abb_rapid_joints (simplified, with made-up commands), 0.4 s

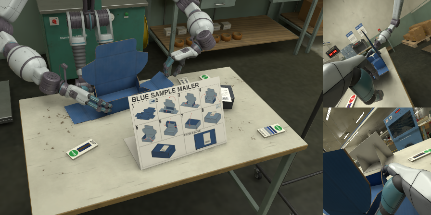R joints 37 43 -45 88 119 -28 -10, 664 -99 48, -11 89 -44, 99 16 6, 119, tips 19 -27 144, 30 144 143, 5 142 149. L joints 28 51 -20 94 106 -69 -75, 575 295 70, 4 -33 -94, -16 93 -33, 38, tips 22 -29 153, 30 -87 154, 6 -88 154. Torso joints 532. Base. Camera 1907 -371 1019, -71 33 -62, 37 93 8
T_ROB_R: MoveAbsJ [37.0,42.7,-45.0,87.9,119.5,-27.5,-9.5], v10, fine, tool0;
T_ROB_R: g_MoveTo 119.0;
T_ROB_R: Set_thumb [19.1,-26.6,144.1];
T_ROB_R: Set_index [30.3,144.4,143.3];
T_ROB_R: Set_middle [5.5,142.4,149.3];
T_ROB_L: MoveAbsJ [27.8,50.5,-20.3,93.9,105.6,-69.3,-74.9], v10, fine, tool0;
T_ROB_L: g_MoveTo 37.9;
T_ROB_L: Set_thumb [21.6,-29.2,152.9];
T_ROB_L: Set_index [29.6,-86.7,154.3];
T_ROB_L: Set_middle [5.7,-88.5,154.3];
Set_torso [532.3];
Set_base [0.0,0.0,0.0];

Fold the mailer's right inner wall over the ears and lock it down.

T_ROB_R: MoveAbsJ [36.9,42.6,-45.0,87.9,119.4,-27.5,-9.7], v10, fine, tool0;
T_ROB_R: Set_thumb [17.8,-8.8,150.1];
T_ROB_R: Set_index [29.8,134.7,147.3];
T_ROB_R: Set_middle [6.1,130.0,151.7];
T_ROB_L: MoveAbsJ [26.6,49.9,-20.2,92.4,104.9,-68.5,-77.5], v60, fine, tool0;
T_ROB_L: g_MoveTo 36.9;
T_ROB_L: Set_thumb [21.1,-28.5,153.1];
T_ROB_L: Set_index [29.8,-87.3,154.9];
T_ROB_L: Set_middle [5.7,-86.9,154.7];
Set_base [0.0,0.1,0.0];
